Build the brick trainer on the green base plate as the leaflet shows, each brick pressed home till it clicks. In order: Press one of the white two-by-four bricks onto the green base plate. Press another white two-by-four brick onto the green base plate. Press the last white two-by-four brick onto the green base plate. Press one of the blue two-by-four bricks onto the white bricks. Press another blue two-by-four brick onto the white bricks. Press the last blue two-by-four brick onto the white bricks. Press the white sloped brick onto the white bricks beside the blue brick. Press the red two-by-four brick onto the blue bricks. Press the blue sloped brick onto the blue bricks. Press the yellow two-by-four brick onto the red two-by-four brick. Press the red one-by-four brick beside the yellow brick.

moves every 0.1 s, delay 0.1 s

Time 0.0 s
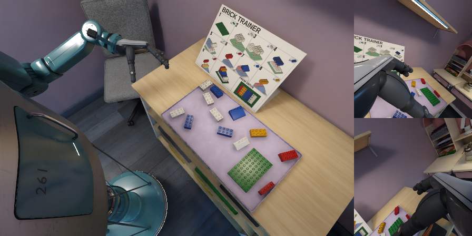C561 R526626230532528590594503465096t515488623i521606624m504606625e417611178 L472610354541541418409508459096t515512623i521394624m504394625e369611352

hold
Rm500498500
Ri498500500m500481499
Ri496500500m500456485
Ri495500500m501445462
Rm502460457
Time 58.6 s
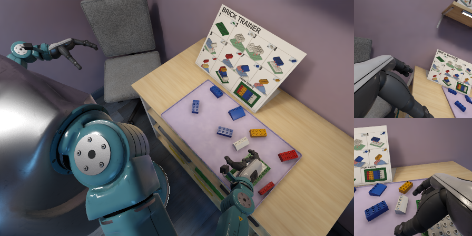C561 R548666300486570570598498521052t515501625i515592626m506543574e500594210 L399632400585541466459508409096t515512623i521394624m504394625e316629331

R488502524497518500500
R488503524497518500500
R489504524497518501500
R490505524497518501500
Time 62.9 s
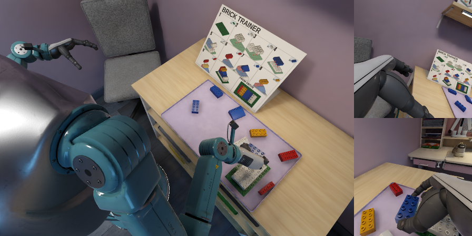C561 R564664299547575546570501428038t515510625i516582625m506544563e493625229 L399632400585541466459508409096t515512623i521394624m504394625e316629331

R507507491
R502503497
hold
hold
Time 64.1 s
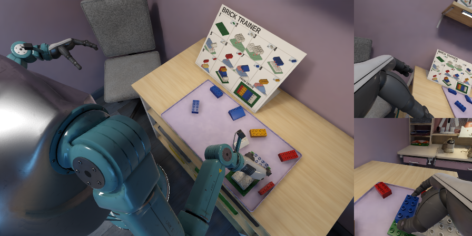C561 R568674293551576541562501422038t516510625i516582625m506545563e491627232 L399632400585541466459508409096t515512623i521394624m504394625e316629331

R500501499
R501501499
R502501500
R502501501
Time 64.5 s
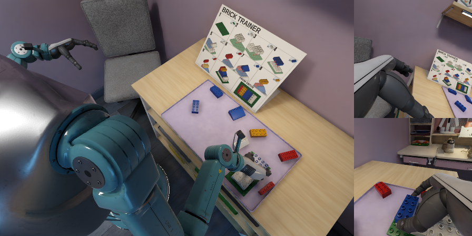C561 R568674293551576541563501422039t516510625i516582626m506545563e491627232 L399632400585541466459508409096t515512623i521394624m504394625e316629331

R501501502
R500501502
R499501502
R498502501t502532494i502468493
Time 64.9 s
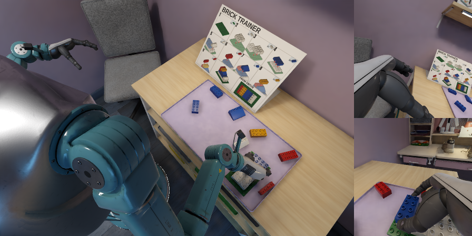C561 R568674293551576541562500422038t516510625i516582625m506545563e491628232 L399632400585541466459508409096t515512623i521394624m504394625e316629331

R499503500
R499505499
R499509499
R498513499e500501501
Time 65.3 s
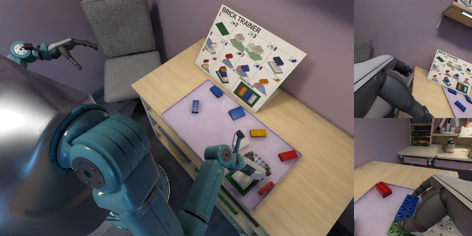C561 R568674293551575541563500422038t517510625i516582625m506545563e490627232 L398632400585541466459508409096t515512623i521394624m504394625e316629331

R497515499t501531494
R497517499
R496515498t499533493i502467492
R496514498
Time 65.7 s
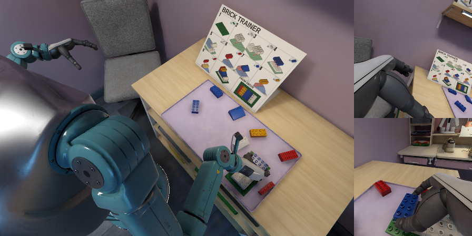C561 R568676293552575542563500422038t520511625i516582625m506545563e490628232 L398632400585541466459508409096t515512623i521394624m504394625e316629331

R498514499
R499514500
R497514499
R495514497
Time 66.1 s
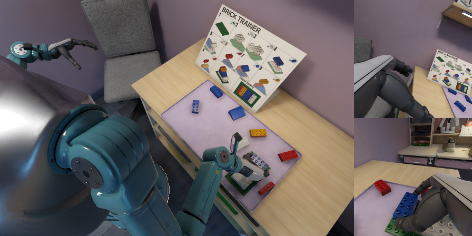C561 R567677293552574542563500422038t521511624i516583625m506545563e490628232 L398632400585540466459508409096t515512623i521394624m504394625e316629331

R497513498
R499511500t496531494
R501504501
R503497502
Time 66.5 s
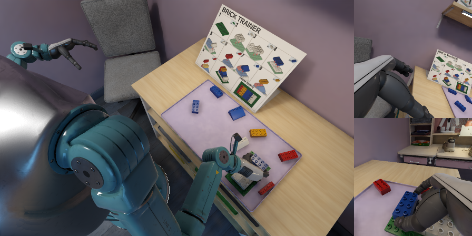C561 R567677293552575542563500422038t522511624i516583625m506545563e490628232 L398632400585541466459508409096t515512623i521394624m504394625e316629331

R503497502
R502498501t499531494i504468493
R501499500
Rt500530495i504469494
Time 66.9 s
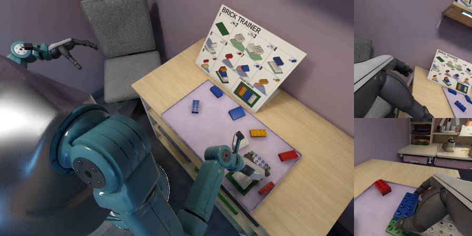C561 R568676294551576541563501422038t519511624i515583625m506545563e490628233 L399632400585541466459508409096t515512623i521394624m504394625e316629331

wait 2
R500499500t500520497i501480497
Rt500505500i500495500
R500499500t500499500i500501500
Rt500499500i500501500
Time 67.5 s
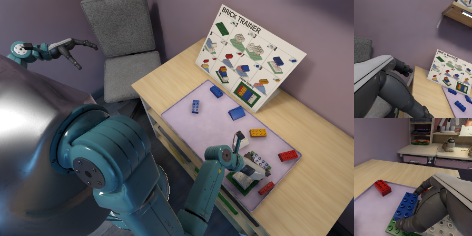C561 R568676294551576541563501422040t519509624i515583625m506545563e490628233 L399632400585541466459508409096t515512623i521394624m504394625e316629331

Rt500499500i500502500
R500498500t501498500i501502500
R500492500t500493500i501507500m500499503e504497497
R499485502t498492500i500509500m500499506e505496497
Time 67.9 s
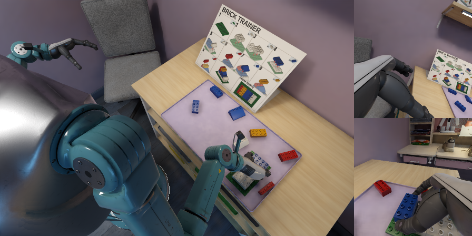C561 R568675294551576541563501422043t519507625i515586625m506545563e490628233 L399632400585541466459508409096t515512623i521394624m504394625e316629331

R495478511500501500500t497495500i499505500m500500506e505500503
R490475522m500500506e505506512
R483481535501501499500t498500500m500499505e504514525
R479488545501502499500m500499504e502520536
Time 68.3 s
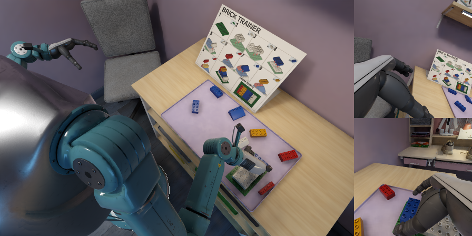C561 R566667298551576541562501421054t516500625i515593625m506545570e493628234 L399632400585541466459508409096t515512623i521394624m504394625e316629331

R477493550e501521544
R477497551500502499500e499519547
R477499550500502499500m500500501e496517549
R477500551501502499500e494514549
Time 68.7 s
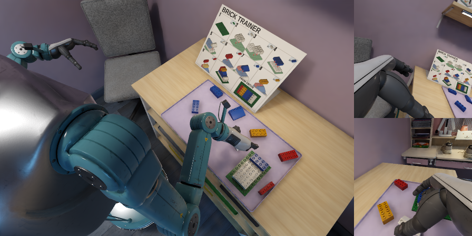C561 R555663321554574540559500419053t515500625i515593625m506544574e492638257 L399632400585541466459508409096t515512623i521394624m504394625e316629331

R477501551e492510549
R478502550501501499500e486508550
R477503550501502499500
R477503551
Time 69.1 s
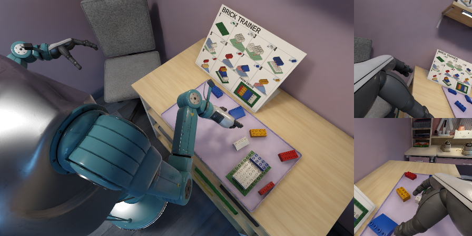C561 R547663340556573539557500418053t515500625i515593625m506544574e489641273 L399632400585541466459508409096t515512623i521394624m504394625e316629331

R478504551501501500500
R479506550501502499500
R479507549501502499500
R480509547e495484545
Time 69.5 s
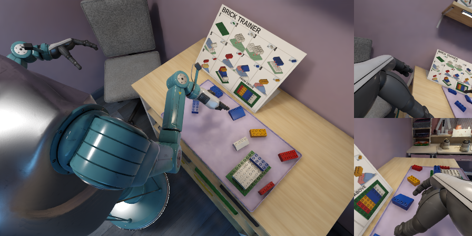C561 R536666364558572538554500416053t515500625i515593625m506544574e481639300 L399632400585541466459508409096t515512623i521394624m504394625e316629331

R486511537501501500500e503483536
R493512525e506486526
R497508512e504493513
R499503504
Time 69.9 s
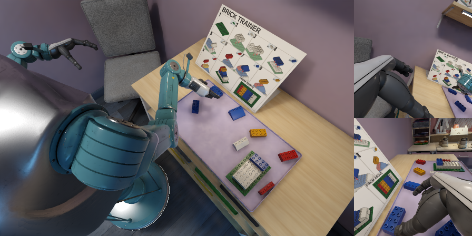C561 R531670378560571537553500415053t515500625i515593625m506544574e482633311 L399632400585541466459507409096t515512623i521394624m504394625e316629331

hold
R500500500500500500500
hold
R500500500
R503501501
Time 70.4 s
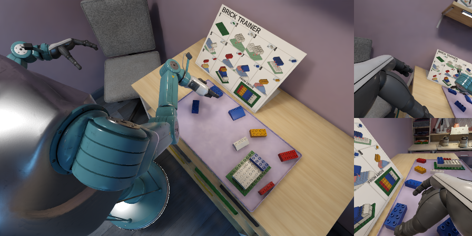C561 R531670379559571537553500415053t515500625i515593625m506544574e482633312 L399632400585541466459508409096t515512623i521394624m504394625e316629331

R514508508
R524516515499500501500
R520520513
R510520506e509489512
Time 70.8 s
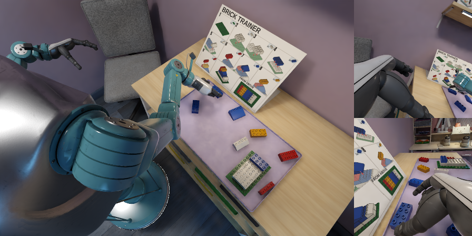C561 R538675383559572537553500415053t515500625i515593625m506544574e485627319 L399632400585541466459508409096t515512623i521394624m504394625e316629331

R503515502e506494506
R502509500e502496503
hold
R500501500
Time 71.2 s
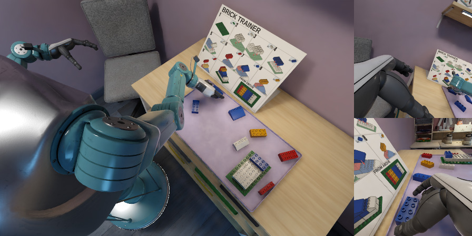C561 R539680384559572537553500415053t515500625i515593625m506544574e486626321 L399632400585541466459508409096t515512623i521394624m504394625e316629331

hold
hold
Rt500502500i500497500
Rt500507500i500492500
Rt500511500i500488500
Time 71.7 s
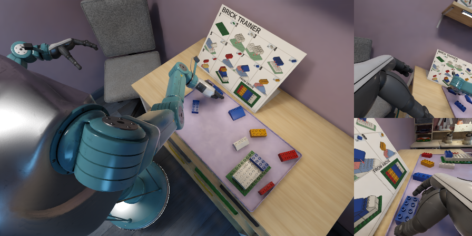C561 R539681384559572537553500415049t515503625i515589625m506544574e486626321 L399632400585541466459508409096t515512623i521394624m504394625e316629331

Rt500511500i500488500
Rt500510500i500495500
Rt501509500i501490500m500500499
Rt501522498i502477497m500500497
Rt502532494i503466492
R500499500i503468492m500500497
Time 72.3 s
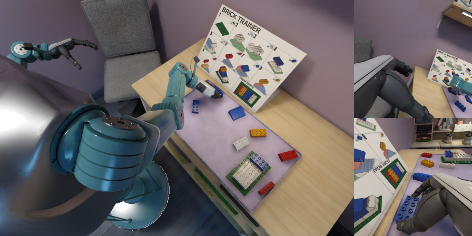C561 R539681384559572537553500415039t515509625i515582626m506544572e486626321 L399632400585541466459508409096t515512623i521394624m504394625e316629331

R501491497t502534493i504466492m500500497
R502481492i505467492m500500497
R505476479500499500500m500500497
R508475466500498500500
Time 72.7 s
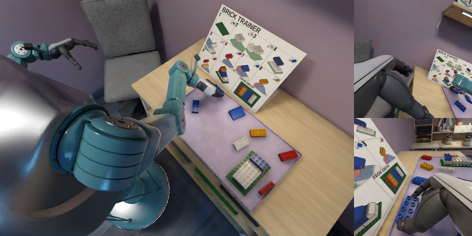C561 R540674380558572537554500416038t515509625i516581626m506544568e488630313 L399632400585541466459507409096t515512623i521394624m504394625e316629331

R511478455500498499500m500500497
R512481449500498499500
R512486447500498500500m500500497e504515446
R513489446e493513448
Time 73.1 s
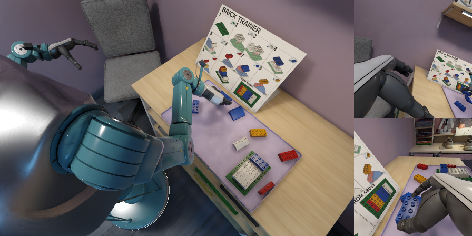C561 R545665359556572540557501418038t515509625i516581626m506544565e493638290 L399632400585541466459508409096t515512623i521394624m504394625e316629331

R514491445500499499500e494509448
R514493444500498499500t503533494i502468492m500501498
R514496444
R513497444499499499500
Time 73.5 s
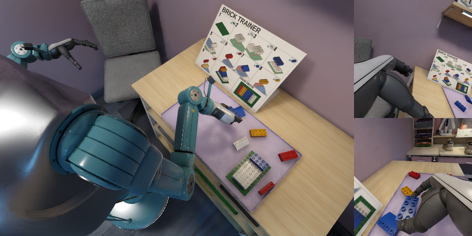C561 R550662338556572541559501419038t515509625i515581625m506544563e492640273 L399632400585541466459508409096t515512623i521394624m504394625e316629331

R513499445499498499500e504487444
R513500445t503532494i504469493e503482443
R513501445500499500500e499478445
R513502446500499500500e495476447
